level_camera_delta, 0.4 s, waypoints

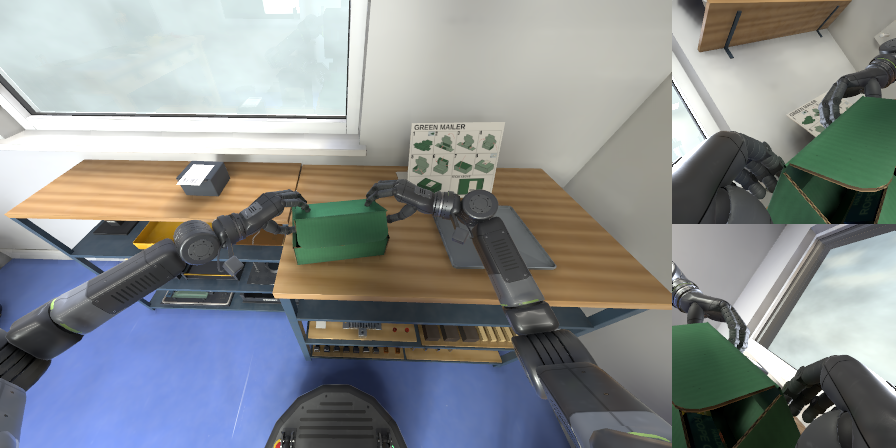R 106 404 421, -69 70 20, -63 -71 31, 46, tips 15 16 125, 21 76 125, 5 77 125, -13 78 122, -27 80 110. L -93 404 389, 58 70 41, -50 71 -49, 44, tips 14 -18 125, 21 -78 125, 4 -77 125, -13 -78 122, -27 -80 109. Base. Head 0 42. Camera 518, 0 74 68, 100 0 0

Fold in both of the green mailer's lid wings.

R522476510497495483502t502501500i500502501m499503500r500503500l500503500 L469479515494496497501t503501500i500502501m500500500r500500500l500500500
